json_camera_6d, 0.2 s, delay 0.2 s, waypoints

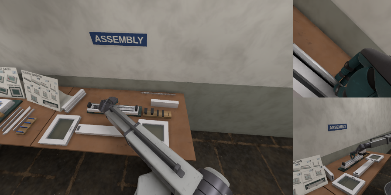R -290 67 1001, 2 52 85, 2 -85 52, 3, tips 15 38 122, 23 56 121, 7 55 123, -8 29 67, -17 31 59. Base. Head 5 48. Camera 873, 0 -67 -74
{"arm": {"position": [-0.290, 0.067, 1.001], "rotation": [-1.000, -0.008, 0.025, 0.019, -0.852, 0.524], "gripper": 0.003, "thumb": [0.015, 0.038, 0.122], "index": [0.023, 0.056, 0.121], "middle": [0.007, 0.055, 0.123], "ring": [-0.008, 0.029, 0.067], "little": [-0.017, 0.031, 0.059]}, "base": [0.000, 0.000, 0.000], "head": [0.085, 0.838]}

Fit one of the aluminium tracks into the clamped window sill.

{"arm": {"position": [-0.292, 0.069, 1.000], "rotation": [-1.000, -0.006, 0.026, 0.019, -0.839, 0.544], "gripper": 0.001, "thumb": [0.016, 0.045, 0.119], "index": [0.023, 0.054, 0.121], "middle": [0.006, 0.052, 0.122], "ring": [-0.008, 0.029, 0.065], "little": [-0.016, 0.031, 0.060]}, "base": [0.000, 0.000, 0.000], "head": [0.084, 0.837]}
